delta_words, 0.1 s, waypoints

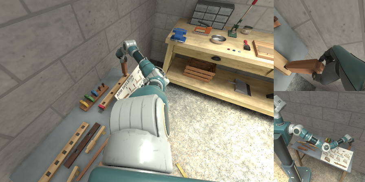R -111 562 761, 18 91 38, -90 -1 43, 19, tips 16 23 124, 15 67 125, 6 45 63, -10 43 56, -22 42 51. Base. Head -84 52. Camera 793, 0 79 61, 100 0 0

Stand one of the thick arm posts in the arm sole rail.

R left 1 down 7 near 1 tipaway 0 close 15t501518496i503482494m500500500r499500501l500500500 B500500500 E503499
